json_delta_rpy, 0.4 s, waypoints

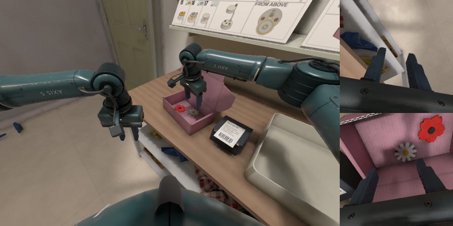R 569 -107 119, 12 -18 -98, 84 54 0, 63. L 368 135 121, 0 2 -100, 1 100 2, 35. Base. Head 0 43. Camera 112 0 467, 73 0 -68, 0 -100 0

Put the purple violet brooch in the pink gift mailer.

{"right": {"position": {"x": -110.4, "y": -42.7, "z": 14.2}, "rotation": {"roll": -0.1, "pitch": 0.1, "yaw": -0.5}, "grip": 0.63}, "left": {"position": {"x": 0.0, "y": -0.1, "z": 0.0}, "grip": 0.33}, "base": {"forward": 0.1, "left": -0.1, "turn_left": 0.0}}
